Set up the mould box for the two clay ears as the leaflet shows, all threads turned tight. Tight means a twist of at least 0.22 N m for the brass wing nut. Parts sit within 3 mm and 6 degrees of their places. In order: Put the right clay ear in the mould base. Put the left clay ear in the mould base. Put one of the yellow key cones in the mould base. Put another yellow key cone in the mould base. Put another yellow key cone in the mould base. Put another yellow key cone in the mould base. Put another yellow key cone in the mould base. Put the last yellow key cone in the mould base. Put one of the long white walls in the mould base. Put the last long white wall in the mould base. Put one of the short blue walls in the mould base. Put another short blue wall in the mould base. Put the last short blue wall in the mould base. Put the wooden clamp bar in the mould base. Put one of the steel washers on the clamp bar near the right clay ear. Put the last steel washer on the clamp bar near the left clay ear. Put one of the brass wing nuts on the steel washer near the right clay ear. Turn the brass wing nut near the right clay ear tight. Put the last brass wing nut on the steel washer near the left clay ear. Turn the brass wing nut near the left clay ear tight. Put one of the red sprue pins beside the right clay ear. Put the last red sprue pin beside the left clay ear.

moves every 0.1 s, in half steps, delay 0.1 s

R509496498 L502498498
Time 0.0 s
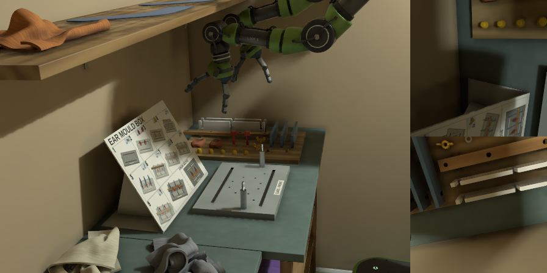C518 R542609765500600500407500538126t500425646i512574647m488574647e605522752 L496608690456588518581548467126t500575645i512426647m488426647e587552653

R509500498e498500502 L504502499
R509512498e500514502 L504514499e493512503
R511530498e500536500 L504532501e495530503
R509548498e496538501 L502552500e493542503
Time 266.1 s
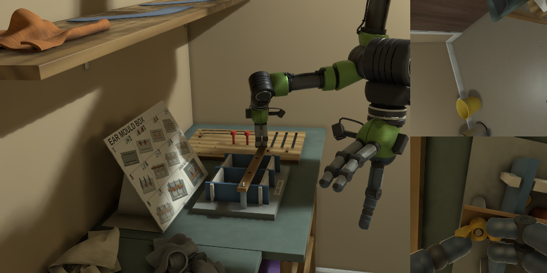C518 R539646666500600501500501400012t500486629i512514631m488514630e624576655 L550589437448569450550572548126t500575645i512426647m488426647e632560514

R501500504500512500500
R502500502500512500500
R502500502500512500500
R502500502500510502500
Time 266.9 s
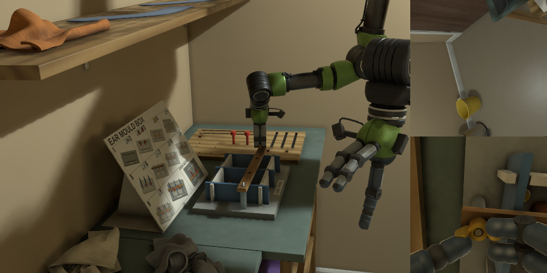C518 R539646666500600500489500401012t500486629i512514631m488514630e622576655 L551589437448569450550572548126t500575645i512426647m488426647e632560514

hold
hold
hold
hold
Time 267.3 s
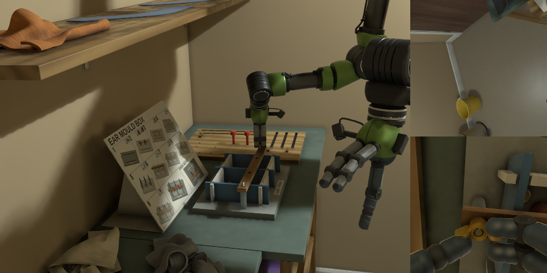C518 R539646666500600501491501400012t500486629i512514631m488514630e622576655 L551589437448569450550572548126t500575645i512426647m488426647e632560514

R502500500500492500500
R502500500500482500500t500498500i500500499m500501500
R502500500500476500500t500496500i500502499m500503500
R502496500500476500500t500495501i500504500m500504500
R502478502t500495501i500504500m500504500
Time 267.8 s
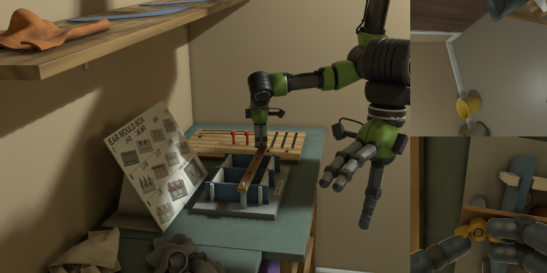C518 R539646666501600501499501400013t500485629i512515630m488515630e624576655 L550589437448569450550572548126t500575645i512426647m488426647e632560514

R502460511i500504500
R506456544500506502500i500502500
R511466582500518502500
R516482615500526500500
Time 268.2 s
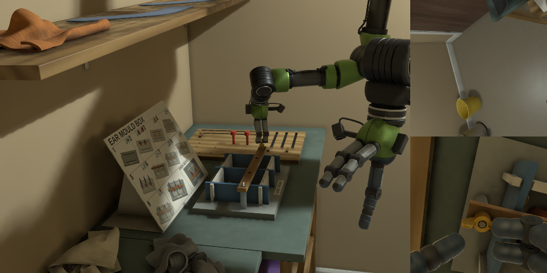C518 R539641668500600501505501400022t500480630i512519630m488519630e626576655 L550589437448569450550572548126t500575645i512426647m488426647e632560514

R519492634500530500500
R518498640500530500500
R517500642500532500500
R520500640500532500500
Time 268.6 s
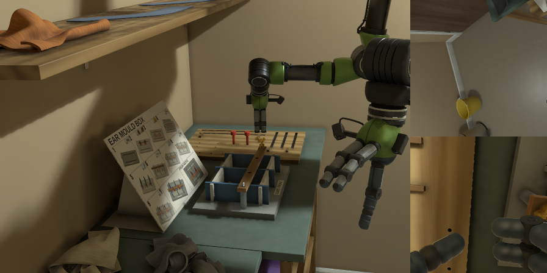C518 R542639688500600500489500401023t500480630i512519630m488519630e625576657 L550589437448569450550572548126t500575645i512426647m488426647e632559514

R520500640502532500500
R520500640502532500500
R518502640502530500500
R516514636502530500500
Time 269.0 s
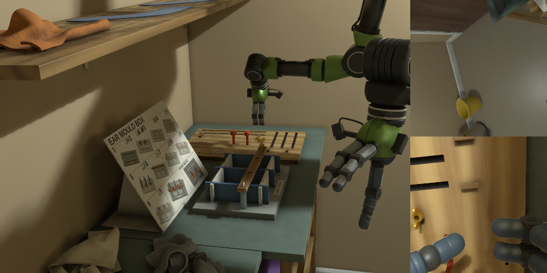C518 R545639711500600499471499404023t500480630i512519630m488519630e619575662 L550589437448569450550572548126t500575645i512426647m488426647e632559514

R517532623502528500500
R515564592502520500500
R509588559502512500500
R505592527500506500500
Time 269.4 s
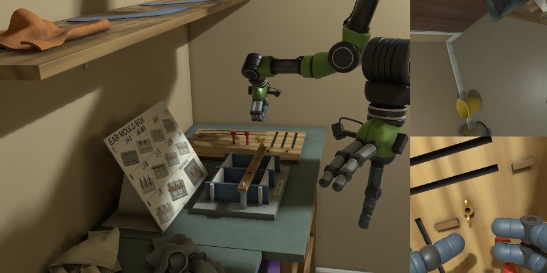C518 R547644732500600500456499410023t500480630i512519630m488519630e611572671 L550589437448569450550572548126t500575645i512426647m488426647e632559514

R502576509
R502546500
hold
hold
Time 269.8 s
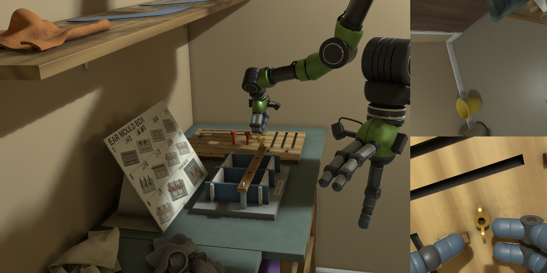C518 R547657735500600499454499411023t500480630i512519630m488519630e606570675 L550589437448569450550572548126t500575645i512426647m488426647e632559514

hold
hold
R502498500
R502500500
R502504500502496500500
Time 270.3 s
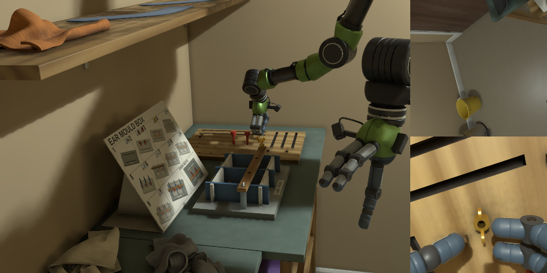C518 R547658735500600500454500411023t500480630i512519630m488519630e606570675 L550589437448569450550572548126t500575645i512426647m488426647e632559514

R502508500502492500500
R502512498
R500512500
R500514500
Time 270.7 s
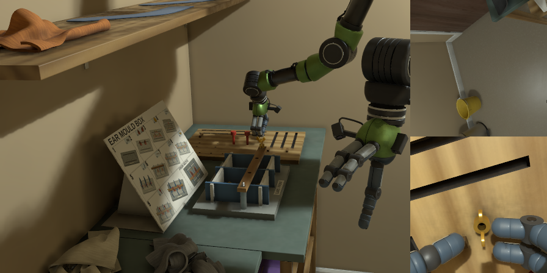C518 R547660735500600500457500410023t500480630i512519630m488519630e606570675 L550589437448569450550572548126t500575645i512426647m488426647e632559514

R502514500
R502514500
R502512500
R502512500
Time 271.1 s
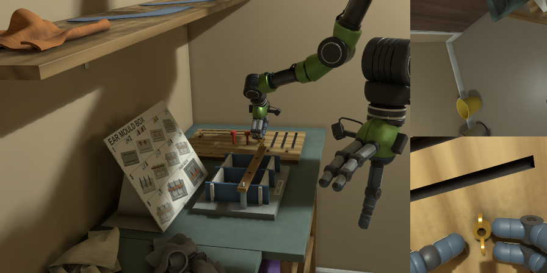C518 R547662735500600500457500410023t500480630i512519630m488519630e605569676 L550589437448569450550572548126t500575645i512426647m488426647e632559514

R502512500
R502514500
R502512500
R502510498
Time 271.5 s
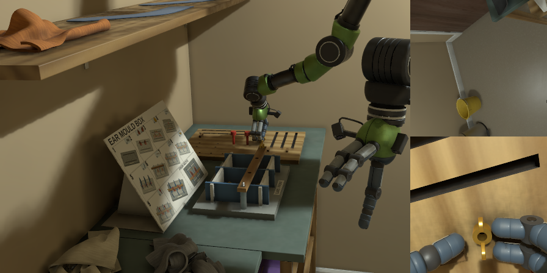C518 R547665735500600500457500410023t500480630i512519630m488519630e604569677 L550589437448569450550572548126t500575645i512426647m488426647e632559514

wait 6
R502498498
hold
hold
hold
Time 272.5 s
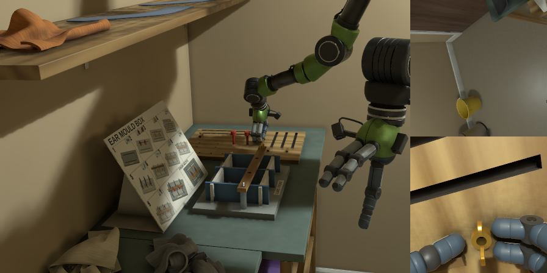C518 R547666735500600500457500410023t500480630i512519630m488519630e603568677 L550589437448569450550572548126t500575645i512426647m488426647e632559514

Rt500505500i500495500m500495500
hold
Rt500505500i500495500m500495500
Rt500505500i500495500m500495500
Rt500505500i500495500m500495500
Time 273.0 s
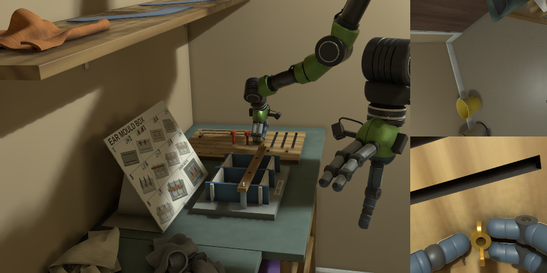C518 R547666735500600500457500410014t500484630i512515630m488515631e603568677 L550589437448569450550572548126t500575645i512426647m488426647e632559514

Rt500501500i500495500m500495500
Rt500501499i500500499m500499500
Rt500503497i500499498m500498498
Rt500506496i500498498m500497497
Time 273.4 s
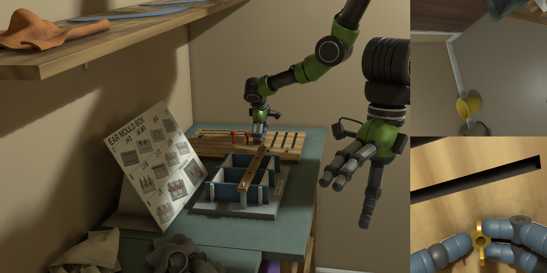C518 R547665735500600500457500410009t500486630i512511631m488512631e603568677 L550589437448569450550572548126t500575645i512426647m488426647e632559514

Rt500506496i500497498
R502496500
R502492500t500505498m500496498
R502480500t500504499i500496499
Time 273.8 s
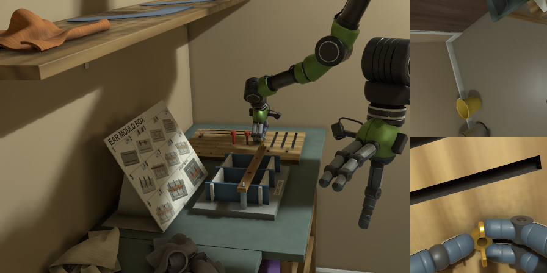C518 R547666735500600500457500410007t500488628i512512630m488512630e603568677 L550589437448569450550572548126t500575645i512426647m488426647e632559514

R502464498
R500438492500498500500
R496412479500496500500
R494398458500492500500
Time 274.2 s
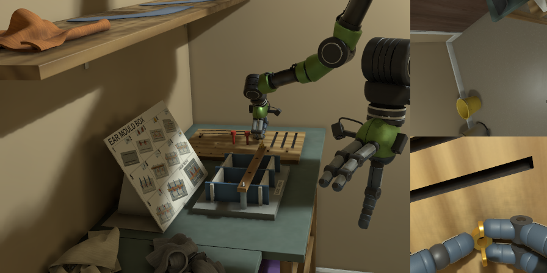C518 R547662735500600500457500410007t500488629i512512630m488512630e606570675 L550589437448569450550572548126t500575645i512426647m488426647e632559514

R489398433500488500500
R485412409500484500500
R481432390498482500500
R477454379498480500500
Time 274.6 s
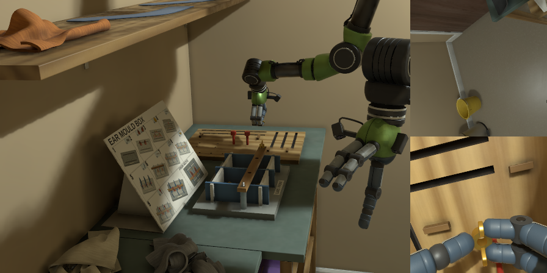C518 R546646728499600501461501408007t500488629i512512631m488512630e613573667 L550589437448569450550572548126t500575645i512426647m488426647e632559514

R476472371498478500500
R477486369498478500500
R477492367498478500500
R477496367498478500500
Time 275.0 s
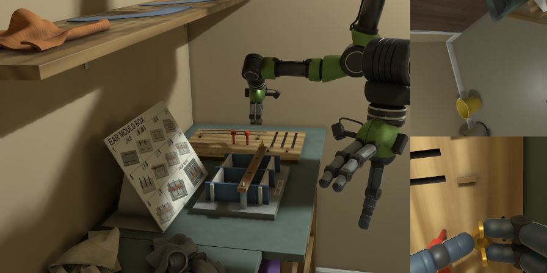C518 R541638705500600501474501403007t500488629i512512631m488512630e619575661 L550589437448569450550572548126t500575645i512426647m488426647e632559514

R475498367498478500500
R475500367498476500500
R475500367498476500500
R475500367498478500500
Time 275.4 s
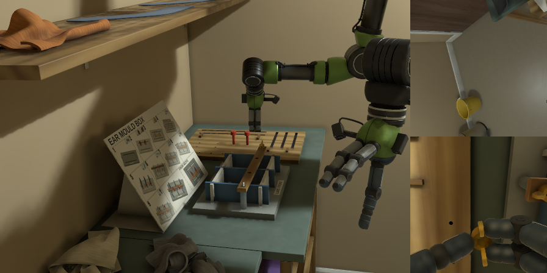C518 R537638683500600501486501401007t500488629i512512631m488512630e620575657 L550589437448569450550572548126t500575645i512426647m488426647e632559514

R475498367498478502500
R475498367498478502500
R477498369498478500500
R475498369498478500500
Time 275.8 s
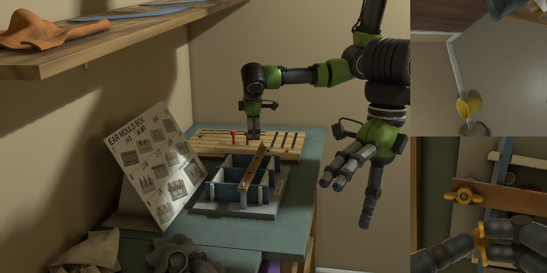C518 R532638661500600501499501400007t500488629i512512631m488512630e618575653 L550589437448569450550572548126t500575645i512426647m488426647e632560514

R475500369498478500500
R475498367498478500500
R477498367498476500500
R477498367498476500500
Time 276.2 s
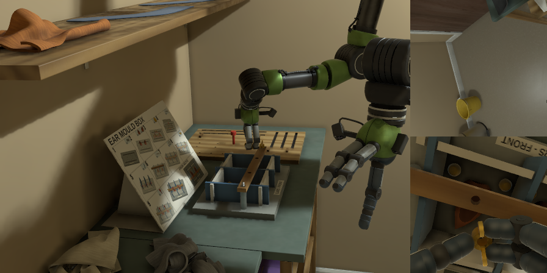C518 R528638638500600501512501401007t500488629i512512631m488512630e612573648 L550589437448569450550572548126t500575645i512426647m488426647e632560514

R477498369498478502500i500496497
R475498369498478502500
R475500369498478502500
R474502371498478500500
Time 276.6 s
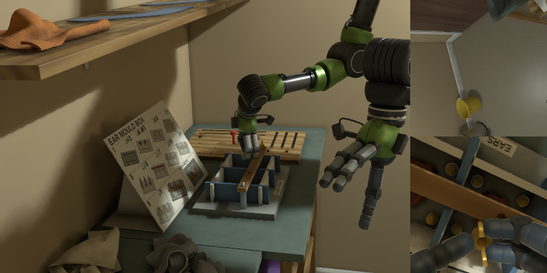C518 R524638616500600500525500403007t500488629i512511630m488512630e604570639 L550589437448569450550572548126t500575645i512426647m488426647e632560514

R477504375498478500500
R480508392498482500500
R487514420500486500500
R493516452
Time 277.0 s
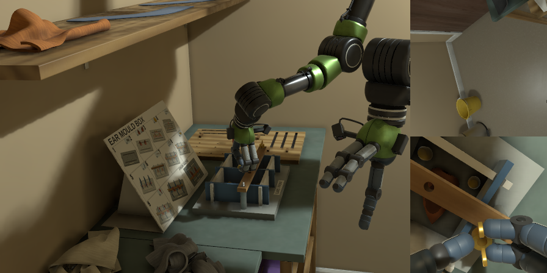C518 R519639595500600500537500407007t500488629i512511630m488512630e595563627 L550589436448569450550572548126t500575645i512426647m488426647e632560514

hold
R501504494498498502500
Rt500502500i500497498m500497498
R502498502
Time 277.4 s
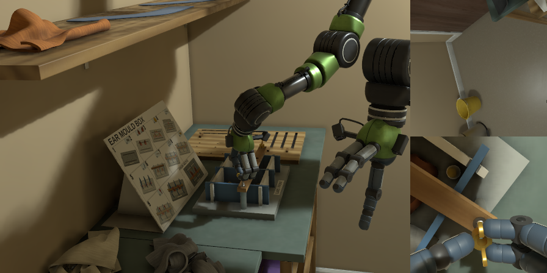C518 R518641589500600500540500408007t500488629i512511630m488512630e591559622 L550589436448569450550572548126t500575645i512426647m488426647e632560514

hold
hold
hold
R499498504
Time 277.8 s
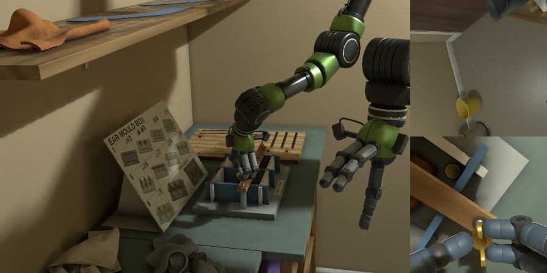C518 R518641588500600500540500409008t500487630i512511630m488512630e592559623 L551589437448569450550572548126t500575645i512426647m488426647e632560514

hold
hold
R501498504
hold
hold
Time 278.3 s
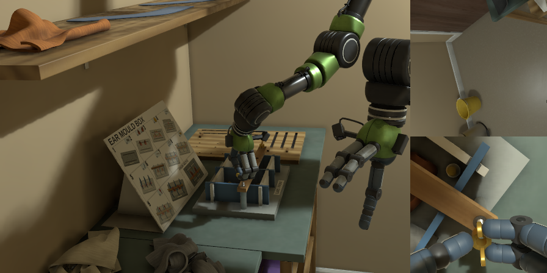C518 R518641589500600500540500409008t500487630i512511630m488512630e591559623 L551589437448569450550572548126t500575645i512426647m488426647e632560514

R504500503
R505504505500498498500
R505508505
R503510505
R502512502
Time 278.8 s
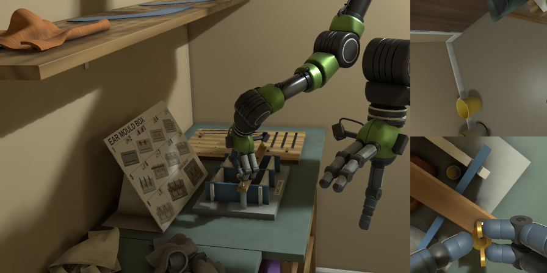C518 R518642589500600500541500409008t500487630i512511630m488512630e591559623 L551589436448569450550572548126t500575645i512426647m488426647e632560514

R502512502t500503498i500498499
R502510502
R504510503
R504510503
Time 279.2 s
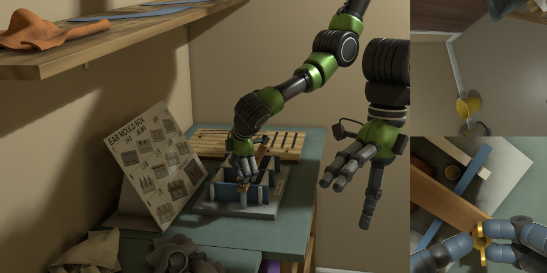C518 R518644589501600500541500409008t500487630i512512630m488512630e590558622 L550589436448569450550572548126t500575645i512426647m488426647e632560514

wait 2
Rt500504498
Ri500497499m500496499
Rt500505497m500496498
Rt500504498
R503498505t500502499i500499499m500499499
R503494505t500499500i500501500m500501500
R505484505502488502500t500498500i500502500m500502500
